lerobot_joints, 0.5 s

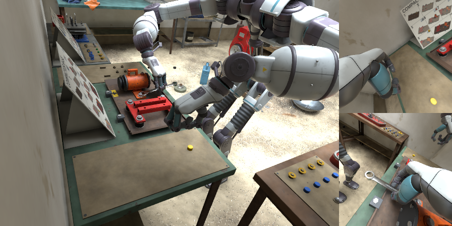R joints 86 52 -81 117 94 -58 -37, 508 -76 45, -13 -2 -99, -8 100 -1, 14, tips 21 40 153, 34 75 154, 9 75 154. L joints 91 82 -74 119 61 -54 40, 651 417 172, 0 0 -100, -100 9 0, 10, tips 24 -37 133, 26 -80 135, 9 -54 93. Torso joints 453. Base. Camera 979 856 608, -42 -70 -57, -89 44 12
{"right_j1.pos": 85.9, "right_j2.pos": 52.2, "right_j3.pos": -81.0, "right_j4.pos": 117.2, "right_j5.pos": 94.4, "right_j6.pos": -57.9, "right_j7.pos": -36.8, "right_grip.pos": 12, "right_thumb_x.pos": 21.1, "right_thumb_y.pos": 40.0, "right_thumb_z.pos": 152.7, "right_index_x.pos": 33.6, "right_index_y.pos": 74.6, "right_index_z.pos": 154.0, "right_middle_x.pos": 9.4, "right_middle_y.pos": 74.6, "right_middle_z.pos": 153.7, "left_j1.pos": 91.4, "left_j2.pos": 82.3, "left_j3.pos": -73.6, "left_j4.pos": 118.8, "left_j5.pos": 60.6, "left_j6.pos": -53.9, "left_j7.pos": 39.9, "left_grip.pos": 8, "left_thumb_x.pos": 24.4, "left_thumb_y.pos": -36.5, "left_thumb_z.pos": 133.3, "left_index_x.pos": 26.3, "left_index_y.pos": -79.8, "left_index_z.pos": 135.2, "left_middle_x.pos": 8.6, "left_middle_y.pos": -54.2, "left_middle_z.pos": 92.8, "t1.pos": 453.0, "forward.pos": 0.0, "left.pos": 0.0, "turn_left.pos": 0.0}

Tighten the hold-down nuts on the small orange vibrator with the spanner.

{"right_j1.pos": 86.1, "right_j2.pos": 51.3, "right_j3.pos": -80.8, "right_j4.pos": 116.0, "right_j5.pos": 94.8, "right_j6.pos": -58.3, "right_j7.pos": -37.2, "right_grip.pos": 1, "right_thumb_x.pos": 22.7, "right_thumb_y.pos": 61.3, "right_thumb_z.pos": 145.6, "right_index_x.pos": 32.1, "right_index_y.pos": 64.1, "right_index_z.pos": 150.4, "right_middle_x.pos": 7.9, "right_middle_y.pos": 65.3, "right_middle_z.pos": 150.0, "left_j1.pos": 91.4, "left_j2.pos": 82.3, "left_j3.pos": -73.6, "left_j4.pos": 118.8, "left_j5.pos": 60.6, "left_j6.pos": -53.9, "left_j7.pos": 39.9, "left_grip.pos": 9, "left_thumb_x.pos": 24.6, "left_thumb_y.pos": -36.4, "left_thumb_z.pos": 133.3, "left_index_x.pos": 26.1, "left_index_y.pos": -80.0, "left_index_z.pos": 135.1, "left_middle_x.pos": 8.6, "left_middle_y.pos": -54.2, "left_middle_z.pos": 92.1, "t1.pos": 453.0, "forward.pos": 0.1, "left.pos": 0.1, "turn_left.pos": 0.0}
